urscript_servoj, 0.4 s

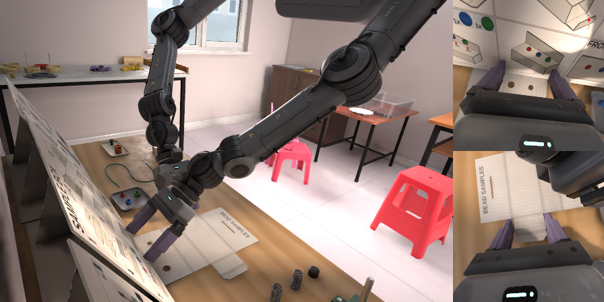R joints 42 33 -92 70 -24 4 -147, 437 -87 821, 12 60 -79, 98 -18 2, 64. L joints 41 -4 -103 36 10 -34 -90, 587 -45 829, 75 -13 -65, -18 -98 0, 90. Torso joints 619. Base. Camera 861 403 1285, -70 -59 -41, -68 73 9
servoj([0.7374, 0.5699, -1.6105, 1.2253, -0.4177, 0.0754, -2.5610]) # right
rq_move(82) # right
servoj([0.7211, -0.0769, -1.7891, 0.6237, 0.1679, -0.5875, -1.5766]) # left
rq_move(11) # left
set_torso([0.619])
set_base([0.000, 0.000, 0.0000])

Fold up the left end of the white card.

servoj([0.7261, 0.5819, -1.6163, 1.2500, -0.4197, 0.0705, -2.5600]) # right
rq_move(100) # right
servoj([0.7170, -0.1011, -1.7865, 0.5709, 0.1610, -0.5615, -1.5704]) # left
rq_move(10) # left
